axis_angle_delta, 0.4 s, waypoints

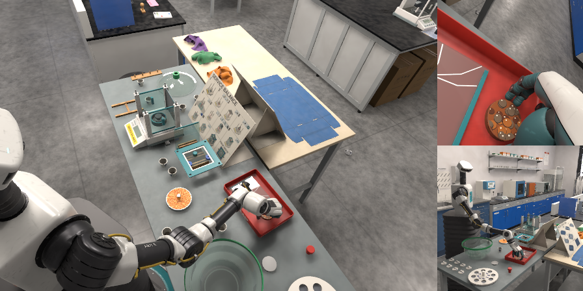R 600 -403 18, 0 0 -100, 87 -50 0, 66, tips 15 5 124, 24 87 125, 6 85 125, -10 41 65, -22 39 59. Base. Camera -15 -473 1123, 56 31 -76, 55 -83 6

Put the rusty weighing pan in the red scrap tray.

position: -0.2 -0.3 3.8; rotation: 0.25 0.30 0.92 2.2; gripper: 7.5; thumb: 0.0 -0.4 0.0; index: 0.0 0.5 0.0; middle: 0.0 0.7 0.0; ring: 0.0 0.0 0.1; little: 0.0 0.0 0.1
base: 0.0 0.0 0.0
